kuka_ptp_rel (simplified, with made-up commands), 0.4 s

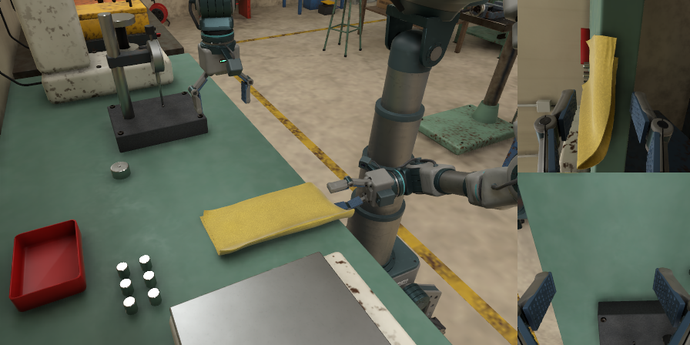R joints 79 23 -88 96 80 -89 -18, 466 -42 190, 0 0 -100, 100 3 0, 96. L joints 17 39 -106 101 -79 -85 32, 272 131 -4, 98 -19 -10, -11 -1 -99, 56. Torso joints 505. Base. Camera 687 670 560, -32 -74 -60, -92 40 -1

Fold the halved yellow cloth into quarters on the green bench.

R: PTP_REL {A1 0.03, A2 0.06, A3 0.02, A4 0.20, A5 0.02, A6 -0.05, A7 0.13}
L: PTP_REL {A1 1.04, A2 -0.05, A3 0.98, A4 -0.54, A5 0.77, A6 1.37, A7 0.34}
L: GRIP(43.4)
